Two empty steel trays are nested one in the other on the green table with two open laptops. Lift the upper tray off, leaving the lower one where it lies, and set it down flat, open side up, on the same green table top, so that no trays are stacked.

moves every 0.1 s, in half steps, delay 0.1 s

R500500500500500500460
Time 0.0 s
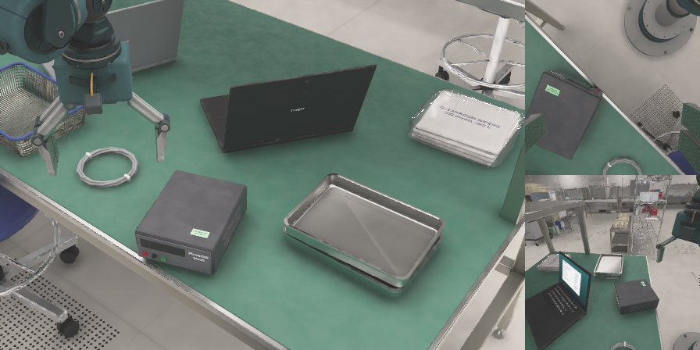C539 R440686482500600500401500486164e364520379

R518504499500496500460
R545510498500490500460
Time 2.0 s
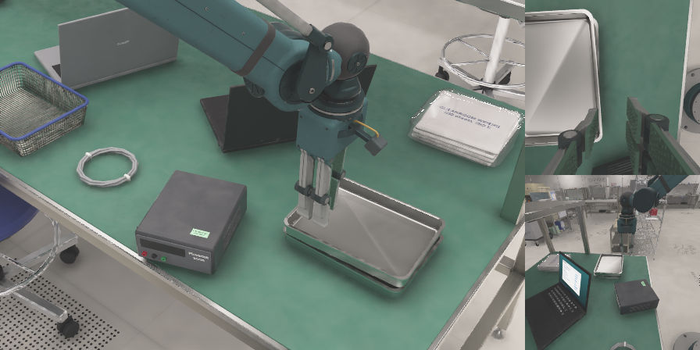C539 R534706480498600500439498421038e425539415

R541508500501490496500
hold
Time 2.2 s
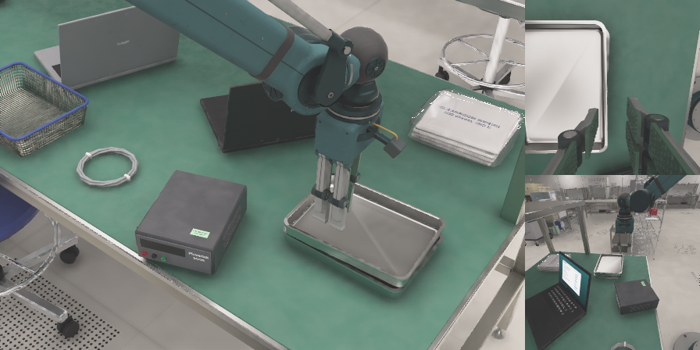C539 R540707480498600500443499418038e430542416

R502500500
hold
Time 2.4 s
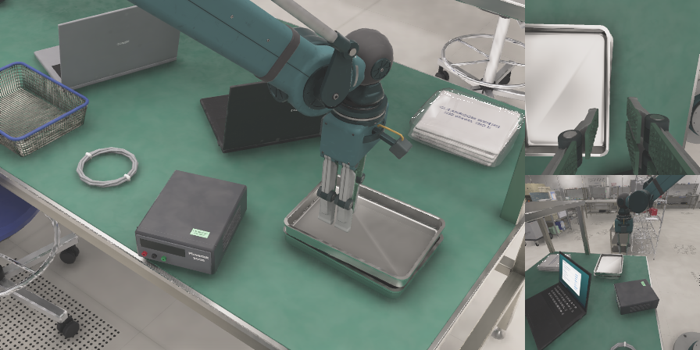C539 R542708480499600500443499418038e431543416

hold
R502514502
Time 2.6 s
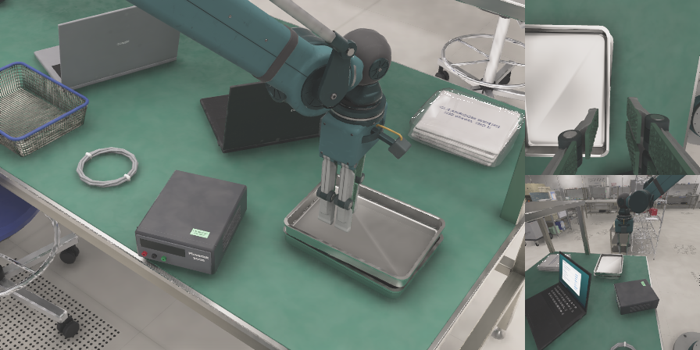C539 R542708480499600500443500418038e431542416

R507538505
R511558506
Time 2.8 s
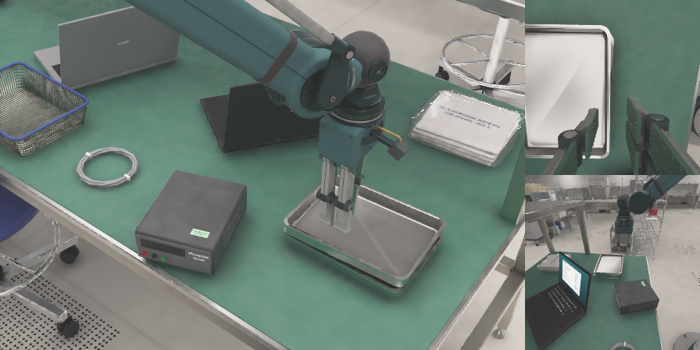C539 R542710480500600500443500418038e431543417

R511566506
R511566506
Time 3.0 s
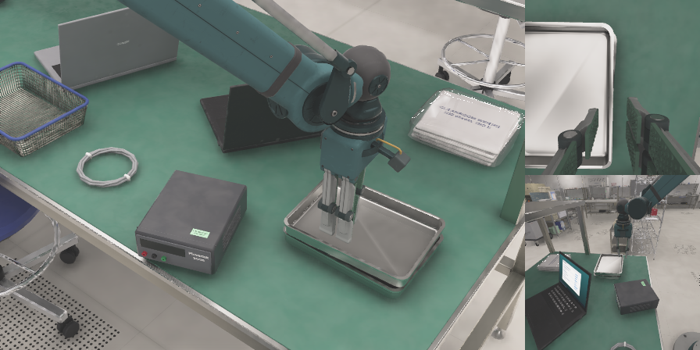C539 R543717481500600500443500418038e435546419

R509562506
R506554503
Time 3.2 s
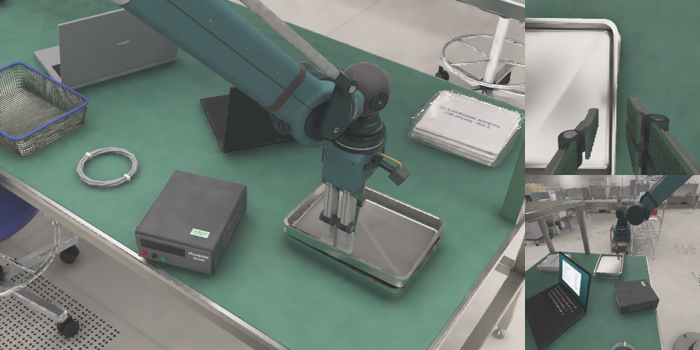C539 R544725482500600500443500418038e440549422

R502546500
R500536500
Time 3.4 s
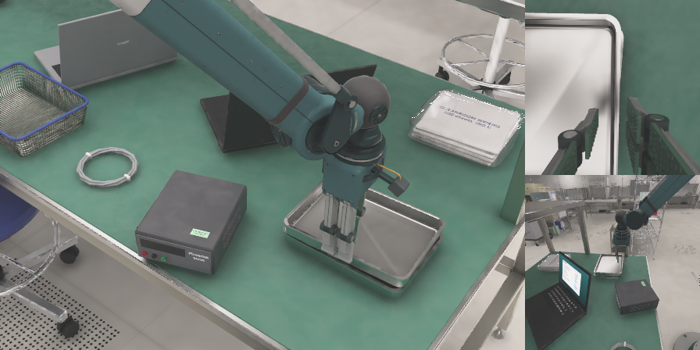C539 R545731482500600500443500418038e443553424

R500528500
R500516500
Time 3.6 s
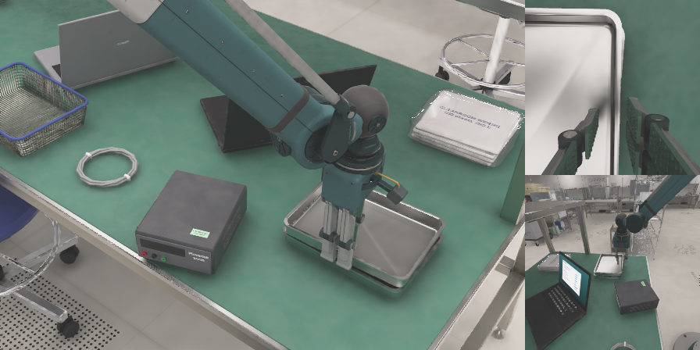C539 R545734482500600500443500418038e445555425

R500506500
hold
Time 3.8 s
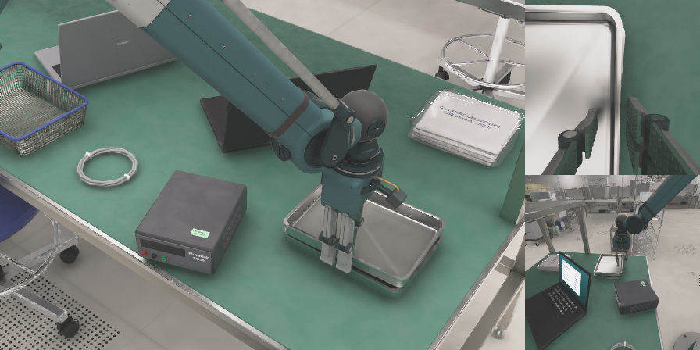C539 R545736482500600500443500418038e447556425

R500500500500500500462
hold
hold
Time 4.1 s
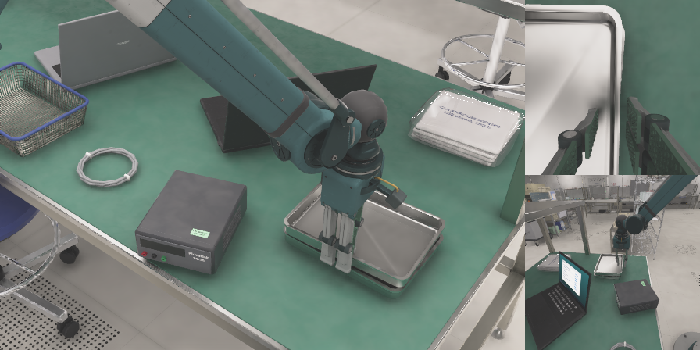C539 R545736482500600500443500418038e447556425

hold
hold
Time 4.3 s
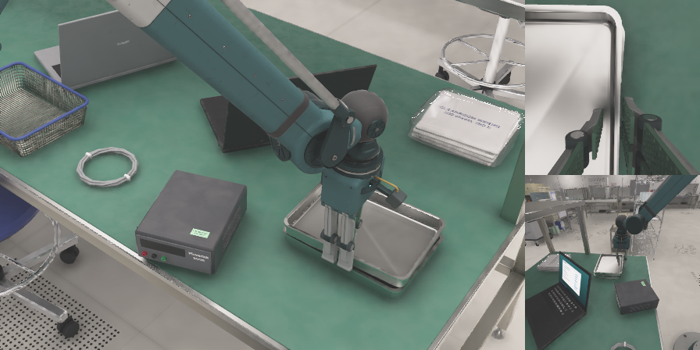C539 R545736482500600500443500418015e447556425

hold
hold
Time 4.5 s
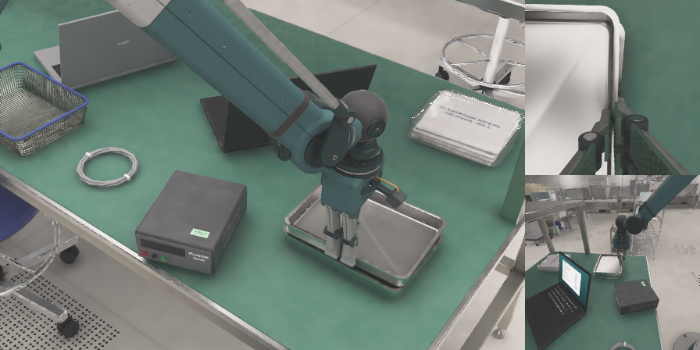C539 R545736482500600500443500418002e447556426

hold
R500498500
R500486500
R500472500
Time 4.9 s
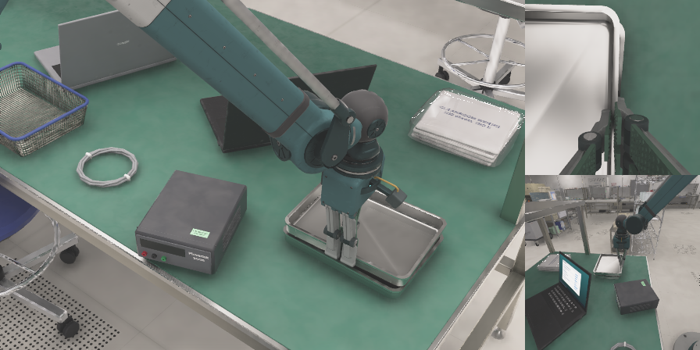C539 R545735482500600500443500418002e447556425

R500458500
R500450500
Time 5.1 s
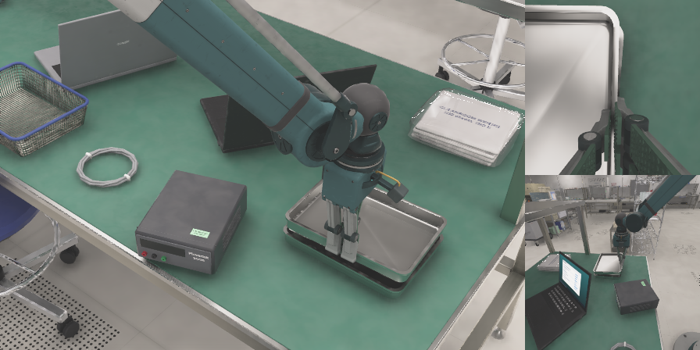C539 R545732482499600499443499418003e445555425

R500446500
R500454500
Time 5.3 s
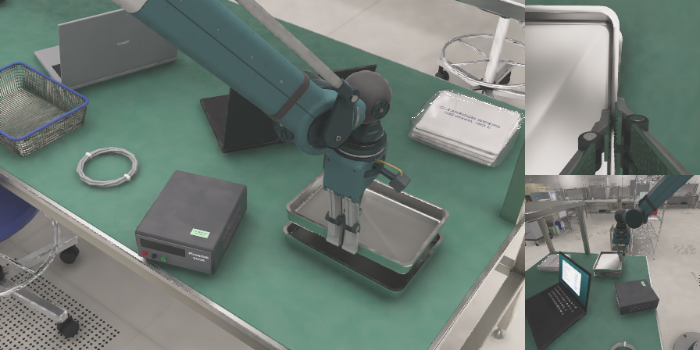C539 R545726482499600499443499418003e443552423

R500472500
hold
